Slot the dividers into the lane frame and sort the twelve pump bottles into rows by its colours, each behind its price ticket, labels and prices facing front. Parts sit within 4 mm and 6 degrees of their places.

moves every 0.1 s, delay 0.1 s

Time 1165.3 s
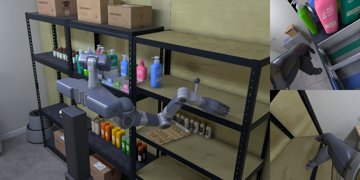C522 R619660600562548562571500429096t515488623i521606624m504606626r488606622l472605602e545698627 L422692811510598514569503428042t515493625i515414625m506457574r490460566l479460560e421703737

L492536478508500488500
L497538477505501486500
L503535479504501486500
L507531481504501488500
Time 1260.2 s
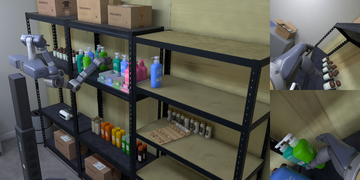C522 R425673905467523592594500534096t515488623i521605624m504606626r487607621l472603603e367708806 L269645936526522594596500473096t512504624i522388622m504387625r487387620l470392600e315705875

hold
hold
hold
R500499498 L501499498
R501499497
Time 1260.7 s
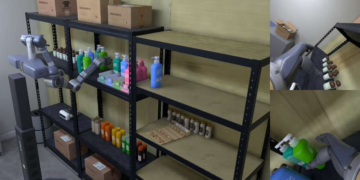C522 R425673904467523592594500534096t515488623i521605624m504606626r487607621l472603603e367708806 L269645936526522594596500473096t512504624i522388622m504387625r487387620l470392600e315705875

hold
L500499497
hold
hold
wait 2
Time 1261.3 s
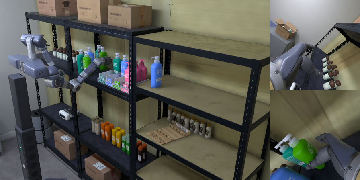C522 R425673904467523592594500534096t515488623i521605624m504606626r487607621l472603603e367708806 L269645936526522594596500473096t512504624i522388622m504387625r487387620l470392600e315705875

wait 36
R497499504
R494499512
R492498516
R492499516
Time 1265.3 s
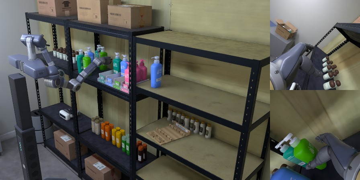C522 R424673908467523592594500534096t515488623i521605624m504606626r487607621l472603603e367705808 L269645936526522594596500473096t512504624i522388622m504387625r487387620l470392600e315705875

R493499514
R495499512
R496499509
R496499506
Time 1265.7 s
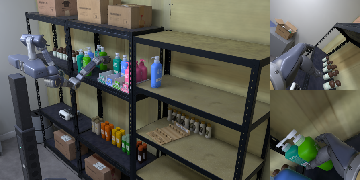C522 R421673915467523592594500534096t515488623i521605624m504606626r487607621l472603603e366702809 L269645936526522594596500473096t512504624i522388622m504387625r487387620l470392600e315705875

hold
hold
hold
Rt500511501i500490501m500494499r500493500l500495503
Rt500517501i500484501m500488499r500487500l500490505
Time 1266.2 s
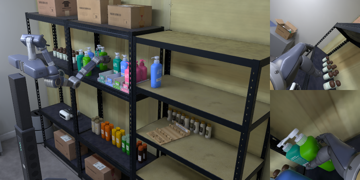C522 R421673917467523592594500534096t515488623i521605624m504606626r487607621l472603603e366701810 L269645936526522594596500473096t512504624i522388622m504387625r487387620l470392600e315705875

Rt500515501m500489500r500487500l500490505
Rt500504501i500498501l500496502
Rt500519502i500488502
Rt501537499i500479502m500493501r500495501
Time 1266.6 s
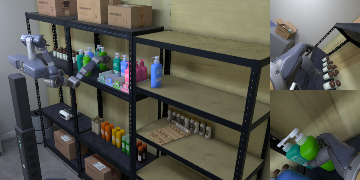C522 R420673917467523592594500534086t515496624i521597625m504597625r487595621l472593608e366701810 L269645936526522594596500473096t512504624i522388622m504387625r487387620l470392600e315705875

Rt502550494i500474500m501490500r500494501
Rt502547494i499473500
Ri499471500m501488500l500499500
Rm500487500
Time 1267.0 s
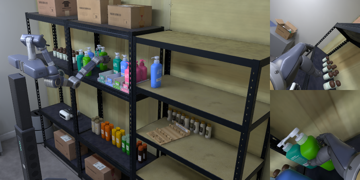C522 R420673917467523592594500534080t516503625i521598625m504598626r487595622l472594607e366701810 L269645936526522594596500473096t512504624i522388622m504387625r487387620l470392600e315705875

Rt501542494r501493500
R501498498
R501495498
R502491496
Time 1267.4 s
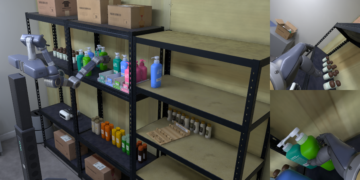C522 R420673917467523592594500534080t516502625i520598625m503597626r487595622l472593608e366701810 L269645936526522594596500473096t512504624i522388622m504387625r487387620l470392600e315705875

R503488491
R504486484502501500500
R503488477501503500500
R501489473500505500500
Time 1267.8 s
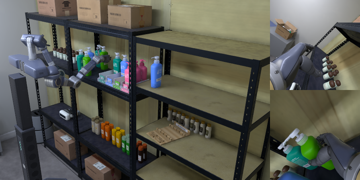C522 R423670913468522592594500533080t513503624i520598625m503598626r487596621l472593608e366703809 L270645936526522594596500473096t512504624i522388622m504387625r487387620l470392600e315705875

R499489473501508500500t506542494i500470500m501486499r501492501
R499489472501511500500
R499489470500513499500
R498488468500514499500
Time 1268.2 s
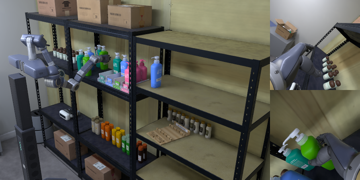C522 R423666902482522596598500519080t514503624i520598625m503598626r487596622l472593608e361709808 L269645936526522594596500473096t512504624i522388622m504387625r487387620l470392600e315705875

R498489466500515500500
R498490465500516500500
R497492466500517499500
R497495468501517499500t506542494
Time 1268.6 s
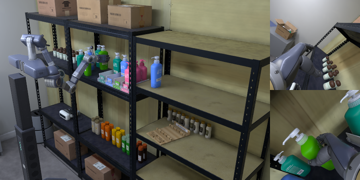C522 R423663888505523597600500495080t514503624i520598625m503598626r487596622l472593608e353713807 L270645936526522594596500473096t512504624i522388622m504387625r487387620l470392600e315705875

R497500471500517499500
R497503473500518499500
R497505474500518500500
R497505476500518499500t505541495m501487499
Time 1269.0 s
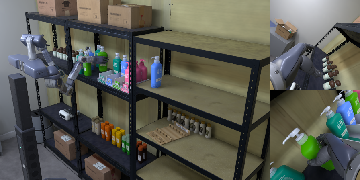C522 R423664875531522592595500468080t515503624i520598625m503598626r487595622l472593608e346718805 L270645936526522594596500473096t512504624i522388622m504387625r487387620l470392600e315705875

R497505479500517499500
R496504483500515499500
R497503486500513499500
R498503489500510499500
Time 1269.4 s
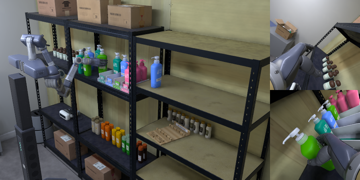C522 R423667867553522582584499446080t516503624i520598625m503597626r487595622l472593608e343721804 L270645936526522594596500473096t512504624i522388622m504387625r487387620l470392600e315705875

R498502492500508499500
R498500494500506500500
hold
R499498497t503541495r500494500
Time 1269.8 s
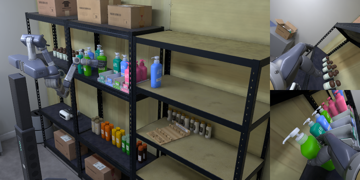C522 R423669864562521576578499437080t516503624i520598625m503597626r487595622l472593608e342721804 L270645936526522594596500473096t512504624i522388622m504387625r487387620l470392600e315705875

hold
hold
hold
R499502497r501493501
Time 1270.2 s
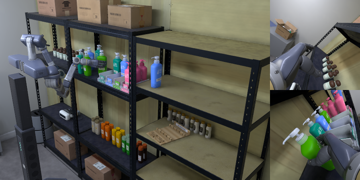C522 R423669864562522576578499437080t515503624i520598625m503598625r487595622l472593608e342721803 L270645936526522594596500473096t512504624i522388622m504387625r487387620l470392600e315705875

R498505496500501499500
R498505497
R499504497
R499504497
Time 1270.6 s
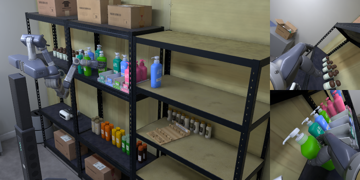C522 R423671864563521575577498436080t515503624i520598625m503598625r487596622l472593608e342723802 L270645936526522594596500473096t512504624i522388622m504387625r487387620l470392600e315705875

R499502497
hold
hold
R500500498t501520500i500487502m500494500r500497500
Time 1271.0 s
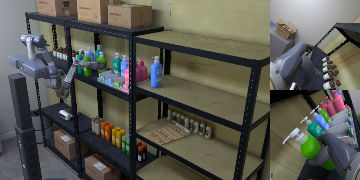C522 R423673864562521575577498436080t515503624i520598625m503598625r487596622l472593608e342724801 L270645936526522594596500473096t512504624i522388622m504387625r487387620l470392600e315705875

Rt499500500i500499500m500500501r499500500
Rt500498500i500501500m500501500r500502500l500501500
Rt500498500i500502500m500502500r500502500l500503499
Rt500498500i500500501m500503500r501502500l500504499
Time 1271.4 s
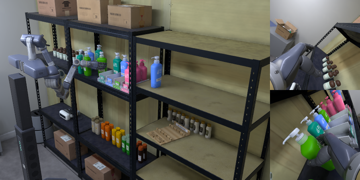C522 R423673864563521575577498436086t515499624i520600625m503600626r486597622l472594607e342724801 L269645936526522594596500473096t512504624i522388622m504387625r487387620l470392600e315705875

Rt500491500i500506500m500506500r501507500l500508496
R499500498t500489499i501505499m501506500r501508500l500509495
Rt500491498m501504499l500507496
Rt500496499r500503500l500506497
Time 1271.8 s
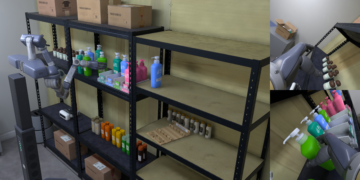C522 R423673864562521575577498436096t515490624i520605624m503606626r487605622l472600604e342724801 L269645936526522594596500473096t512504624i522388622m504387625r487387620l470392600e315705875

R499500495
R496500491
R492500486
R488499482i500502499
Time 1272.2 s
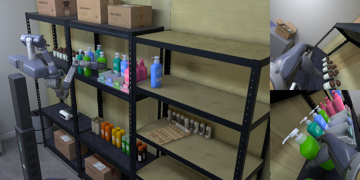C522 R421673862562521575577498436096t515487623i521604625m504607625r487607622l472605602e341725800 L270645936526522594596500473096t512504624i522388622m504387625r487387620l470392600e315705875

R486498478e490507493
R484498475
R486495475500499500500t500501500l500499500
R490491478500497500500
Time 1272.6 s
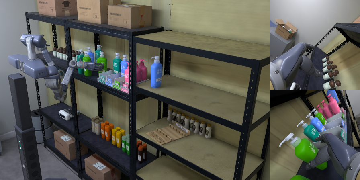C522 R415672853562521575577498437096t515487623i521602625m504607625r487607622l472605602e337729796 L269645936526522594596500473096t512504624i522388622m504387625r487387620l470392600e315705875

R496485484500494500500
R502479490500492499500
R508472496500490499500
R512466501499489499500l500501500
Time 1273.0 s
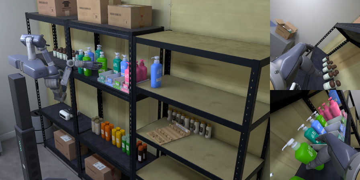C522 R413665848554521581583497445096t515488623i521602625m504607625r487607622l472604602e338725800 L269645936526522594596500473096t512504624i522388622m504387625r487387620l470392600e315705875

R512460507500490499500
R507458513500492499500
R502459516500494500500
R498463517500496500500
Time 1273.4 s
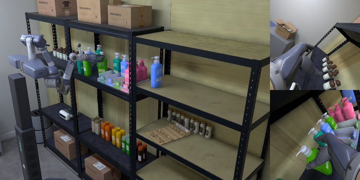C522 R417648853542521588590496457096t515488623i521602625m504607625r487607622l472605602e344709811 L270645936526522594596500473096t512504624i522388622m504387625r487387620l470392600e315705875

R497467516500496500500
R497472513501494501500
R499478510501493501500
R500483507501495501500
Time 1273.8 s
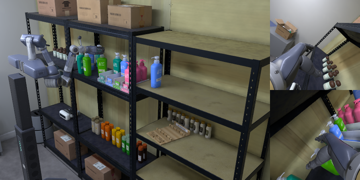C522 R416634861535522591594497465096t515488623i521602625m504607625r487607622l472605602e346697816 L269645936526522594596500473096t512504624i522388622m504387625r487387620l470392600e315705875

R500489503501497501500
R499495500
hold
hold
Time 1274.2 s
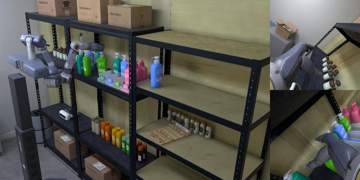C522 R416630863531521593595498469096t515488623i521602625m504607625r487607622l472605602e347693817 L270645936526522594596500473096t512504624i522388622m504387625r487387620l470392600e315705875

hold
B500499500
B499493500
B497483500
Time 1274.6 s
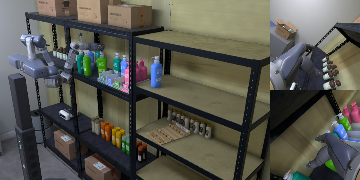C522 R416630863531521593595498469096t515488623i521602625m504607625r487607622l472605602e347694816 L269645936526522594596500473096t512504624i522388622m504387625r487387620l470392600e315705874

L502497495500500500500 B495472500
B494462500
R505499490 B492453500
L503497493 B491447500
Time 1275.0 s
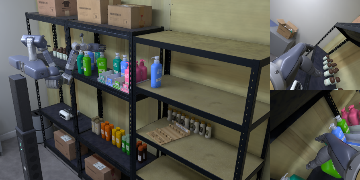C522 R423630851531521593595498468096t515488623i521602625m504607625r487607622l472605602e356694802 L277645924526523594596500473096t512504624i522388622m504387625r487387620l470392600e325704860

B490442500
B490438500
B489436500
B489437500
